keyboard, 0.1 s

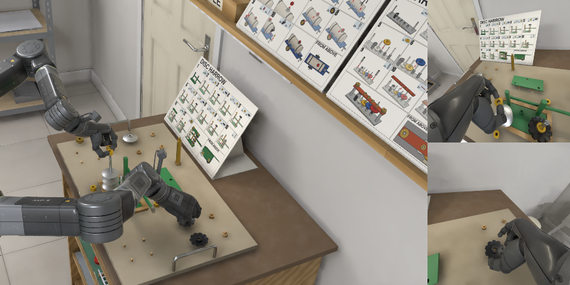R 15 1086 1199, 13 91 40, 96 -1 -29, 35, tips 15 12 124, 15 81 126, 7 43 74, -10 40 66, -22 39 59. L -234 1000 1351, 39 91 -16, -38 0 -93, 6, tips 18 -31 106, 18 -61 109, 7 -45 63, -10 -43 56, -22 -41 51. Base. Camera 1157, 5 56 82, 100 -9 0

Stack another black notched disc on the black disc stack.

R> f6 L> f3 x6
